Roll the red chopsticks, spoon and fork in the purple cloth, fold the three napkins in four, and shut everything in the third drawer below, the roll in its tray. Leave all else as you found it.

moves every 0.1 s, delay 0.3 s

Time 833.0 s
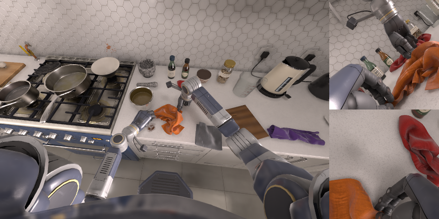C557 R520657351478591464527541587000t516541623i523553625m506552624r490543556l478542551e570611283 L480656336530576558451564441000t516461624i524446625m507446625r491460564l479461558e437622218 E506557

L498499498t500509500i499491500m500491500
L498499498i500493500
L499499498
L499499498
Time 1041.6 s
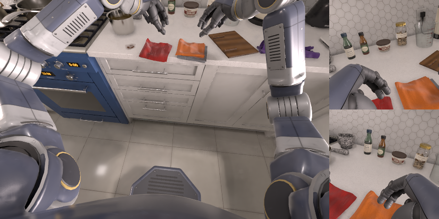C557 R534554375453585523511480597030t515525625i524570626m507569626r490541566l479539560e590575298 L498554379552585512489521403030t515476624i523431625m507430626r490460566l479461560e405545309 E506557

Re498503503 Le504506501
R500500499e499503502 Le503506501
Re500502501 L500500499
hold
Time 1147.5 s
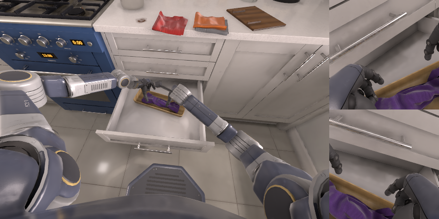C557 R506644361472595510535500594055t515499624i515594626m507544574r490540566l479539559e570613281 L477644371528595489464500407062t515505625i518401626m506454593r490460566l479460560e399563305 E506557

Lm502485499
hold
hold
Rt500498500i502502500m499500507
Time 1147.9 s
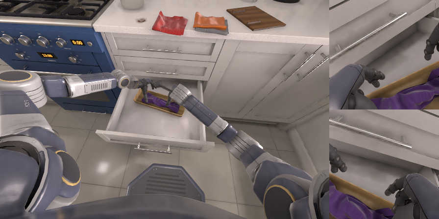C557 R506644361472595510535500594055t515499624i515594626m507544574r490540566l479539559e570613281 L477644371528595489464500407096t515512623i524395624m506398625r490460566l479460560e399563305 E506557

Rt500494500i505506500m498505526
Rt500491499i506510499m499530544
Rt500491499i507509499m501552541
Ri503504499m502550523
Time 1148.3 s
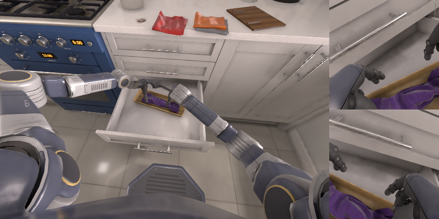C557 R506644361472595510535500594056t515498624i516596626m506543579r490540566l479539559e570613281 L477644371528595489464500407096t515512623i524395624m506394625r490460566l479460560e399563305 E506557

Ri502501500m500535506
Rm500517500
hold
hold
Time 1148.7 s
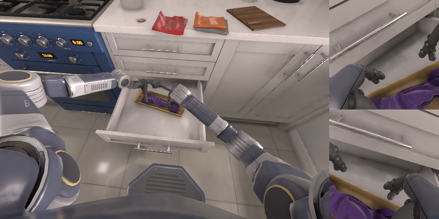C557 R506644361472595510535500594096t515488623i523605625m507595626r490540566l479539559e570613281 L477644371528595489464500407096t515512623i524395624m506394625r490460566l479460560e399563305 E506557

hold
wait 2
R501495499501500500500t500503501i500497501m500496500 L501494498501499499500t500496501m500501500
R501490499503499500500t500507501i500493501 L501489497502499498500t500493501i500503501m500505500
R502482499506498500500t500506501m500495500 L501482497504498498500i500504501m500506500
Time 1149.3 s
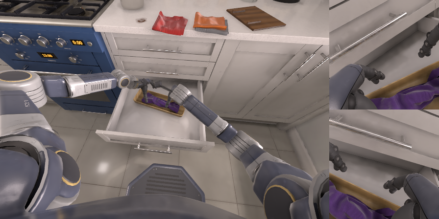C557 R506644361472595510535500594096t515488623i524606624m506606625r490540566l479539559e570613281 L477644371528595489464500407096t515512623i524395624m506394625r490460566l479460560e399563305 E506557

R503475499508497500500t500504501i500499500m500499500 L502475496506497497500t500494500i500506500m500506500e492486494
R503468498509496500500t500508502i500498501m500496501r500500499l500500499e509498499 L503468494508497495500t500496500i500505500m500506500e487488489
R503464498510495500500t500505500i500495500m500495500r500500501l500500501e510498500 L503464493509497494500t500494500i500505500m500506500e483499483
R504463499511495500500t500502500i500496500l500500501e510498500 L504462493509496494500i500506500m500506500e482510480
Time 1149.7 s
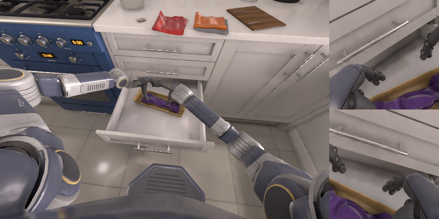C557 R507638362472595516533494594091t515494624i523599625m506602625r490540566l479539559e571613280 L477638370531595494466505406092t515505624i524398626m506399625r490460566l479460560e398560304 E506557

R504462499511495500500t500503499i500494500m500493500r500500501e509497499 L504461493509496494500t500494500m500505500e484516480
R504463498511495500500t500502500i500497500m500495500e509497500 L503462494510496494500t500496500i500505500m500505500e486518480
R504462499511495500500i500497500m500495500e509496501 L503462494510496494500t500496500i500501500m500502500
R504462500512496500500t500503500i500497500m500496500e508495501 L504462495510497494500t500492500i500504500m500504500r500500498l500500498
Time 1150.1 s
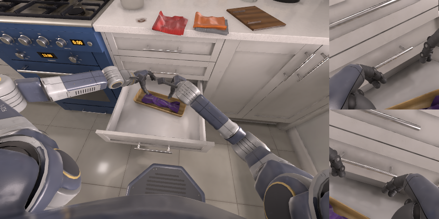C557 R508620362470591530525478594081t515500625i523595626m506596625r490540566l479539560e576612279 L479620368540591510473522406076t515498624i524407625m506407625r490460566l479460560e389561295 E506557

R504462502512496500500e508494502 L505462498510498494500t500500501i500502500m500501500r499500500l500501500
R504463504512496500500e508493503 L506463501511498495500t500502500r500500501
R504464506512496501500i500501500m500498500r500500499e508493504 L507464503512499496500r500500501
R504464507512496501500t500505500i500498500m500496500r500500498l500500498e508493504 L508464504512499496500
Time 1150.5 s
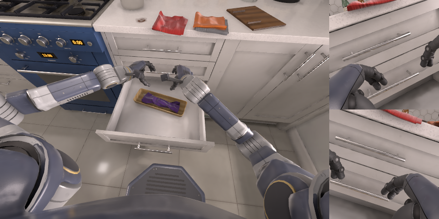C557 R509606362468585541520463591072t515503625i523591626m506590625r490540566l479539560e579610279 L480606367546586524480536409067t515492624i524410625m506411625r490460565l479460559e386566289 E506557

R504463507513497500500t500499500i500501500m500499500r499500500l500500499e507492505 L508463504512500495500
R505463507513497500500t500504500i500498500m500499500r500500499e507492504 L508463505512500495500
R505463507513497500500t500498500i500500499m500503500r500500501l500500501e507492504 L508464505512500496500
R504464508513497501500m500502500e507491505 L509464505512500496500
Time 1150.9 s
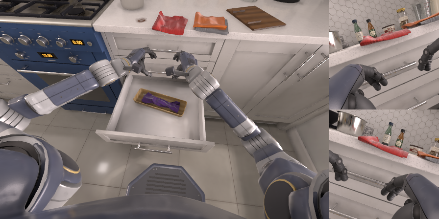C557 R511590366465577554515448584067t515506625i523589626m506587626r490540565l479539559e582607281 L484589370551577539484553416070t515495624i524411625m506411625r490460566l479461560e386572287 E506557

R504465508512497501500 L508464505512500496500
R504468507511497500500 L507468505510500496500
R504473505510497500500 L506473504509500497500
R503481503507498500500 L504481502507500498500
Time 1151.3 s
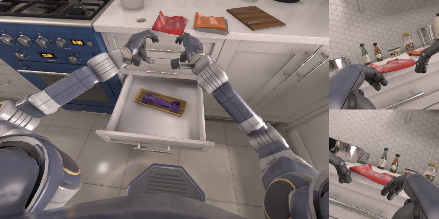C557 R512573370462565566511432573069t515505625i523589625m506589626r490540566l478539560e585603283 L487573373556565551488567427070t515496624i524411625m506411625r490460566l479461560e388577289 E506557

R502488502504499500500 L503488501504500498500
L502494500
R500498499
R500499499
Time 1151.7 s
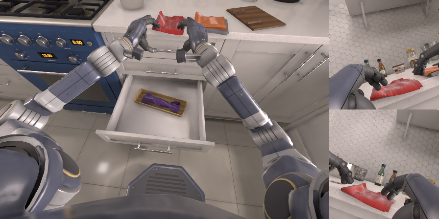C557 R514563373460556572508424564069t515505625i523589625m506589626r490540566l478539560e587600285 L489562375558557559491576436070t515496624i524411625m506411625r490460566l478461560e392580292 E506557

hold
R500500500501500500500t500501500i500498501m500498500 L500500500501500500500t500498500i500501500m500501500
R499502505503500500500i500497501 L499501504503499500500t500494500i500503500m500503500r500500499l500499499
R498504511506500500500t501507500i500494500m500496499r500501498l501500498 L498504510505499500500t500497500i500504500r500499500l500499500
R497507520509501500500t500502500i500497500m500497500r500501500l501500500 L497507518507498499500t500493500i500504500m500503500r500500499
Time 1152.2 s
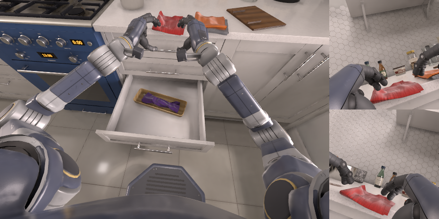C557 R514562373460556572508423564069t515505625i523589625m506589626r490540566l478539560e588599285 L490562375558556559491576436070t515496624i524411625m506411625r490460566l479461560e392580292 E506557

R497509526511501499500t500502500 L496509523510498499500t500499500i500502500r500500501
R497509527512501499500t500501500i500498500m500498500r500500501l500500501e481513498 L497510523510498499500
R497507525511501499500t500508499i500494499m500495499r500500498l500500498 L498508522508498499500m500501500
R498504521507500499500t500500499i500499500m500499500r500499500l500499500 L499504519506499499500
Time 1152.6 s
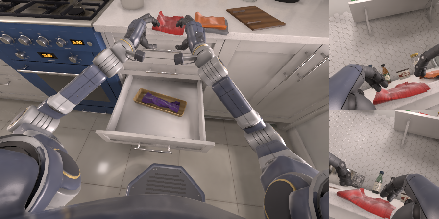C557 R513564380461549578508417556061t515509625i523584625m506585625r490541565l479539559e584603284 L489564381558550565493582442060t515490624i524415625m506414625r490460566l478461560e396587292 E506557

R500502517504500500500t500507499i500496500m500495500r500500499l500500499 L500501516504500499500
R502498514504501500500t500498500i500502500m500501500r500500501l500500501 L501500513503500500500
R502496512503500500500t500500501i501500500m501500500 L501500510
R501493507502500500500t500499500i501500500m500500501 L500499506
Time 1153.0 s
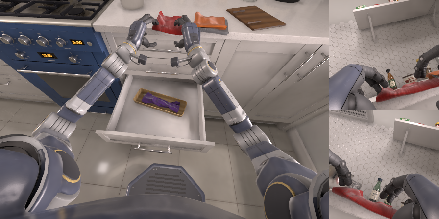C557 R512567391462539584507411545055t515512624i523581625m506582625r490540565l479539559e577607284 L488567391557542571495587452060t515491624i524415625m506415625r490460567l478460560e404597292 E506557

R500491501t500503500i500496500m500496500 L500498502
R501490498t500505500i499498500m500498500
R501489498t500503500i500497500m500497500
R501489498t500503500i500498500m500498500
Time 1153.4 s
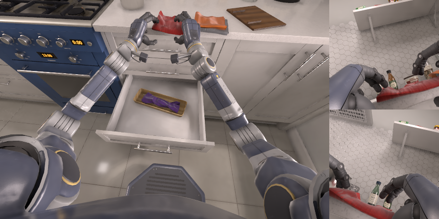C557 R512565395462536585507409541053t515513624i524581625m506581626r490540566l479539559e573607286 L488567395557541571495588453060t515491624i524415625m506415625r490460567l478460560e407598294 E506557

R500491498t500509499i500495500m500495499r500500498l500500498
R500494498499500500500t500504500i500495500m500495500r499500500l500500501
R500496498t500504500i500495500m500495500r500500501l500500501
R501497498499500500500t500503500i500495500m500496500
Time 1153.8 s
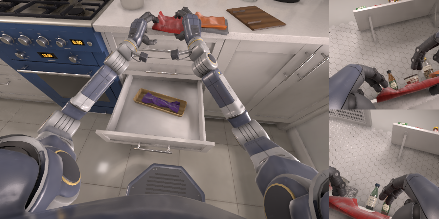C557 R512561395462536585507409541045t515517624i524577625m506577625r490540566l479539559e575604288 L488567395557541571495588453060t515491624i524415625m506415625r490460567l478460560e407598294 E506557

R500499498498500500500t500502500i500499500m500499500
R500498498498500500500t500509498i500496499m500496499r500500498l500500498
R500498498t500504500i500495500m500496500r499500500l501500500
R500498498499500500500i500496500m500496500
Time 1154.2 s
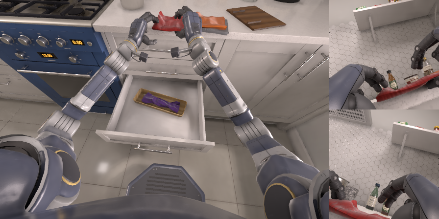C557 R512560395462537585507410543033t515523624i524571625m506571625r490540566l478539560e576602289 L488567395557541571495588453060t515491624i524415625m506415625r490460567l478460560e407598294 E506557

R500499497498500501500t499501501i500497501m500496501r500500501l500500501
Rt500503500i500496500m500496500
R500500498t500504500i500495500m500495500
R500501498t500504500i500495500m500495500
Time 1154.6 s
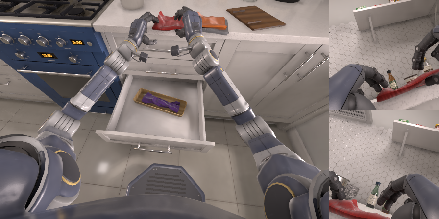C557 R512559394462540584507411545024t515527624i524566625m506567625r490540566l479539560e578601290 L488567395557541571495588453060t515491624i524415625m506415625r490460567l478460560e407598294 E506557

R500501498t500504500i500495500m500495500
R500501498t500504500m500496500
R500501498t500504500i500496500m500496500
R500501498t500504500
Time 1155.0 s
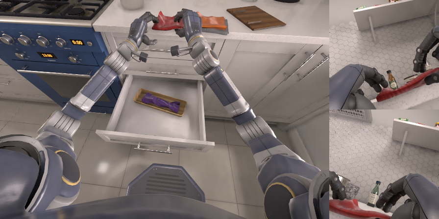C557 R512560394462540583508411546014t515531624i524561626m506561625r490540566l478539560e578601290 L488567395557541571495588453060t515491624i524415625m506415625r490460567l478460560e407598294 E506557

R501501498t500504499i500497499m500498499r500500499l501500499
R501501498t501511497i499494498m500494498r500500497l501500498
R500501498t500504500i500495500m500495500r499500500l501500500
R500501498i500497501r500500501l500500501
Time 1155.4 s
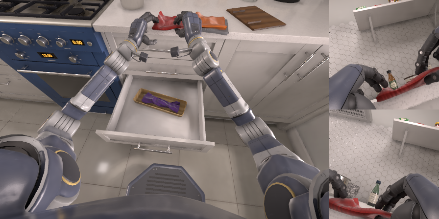C557 R512560393462540583508411546005t515536624i524556626m506557625r490540566l478539560e577602289 L488567395557541571495588453060t515491624i524415625m506415625r490460567l478460560e407598294 E506557

Rt499497500i500495500m500495500
Ri500494499m500494500
Ri500494498m500494499
Rt500509498i499497499m499498498
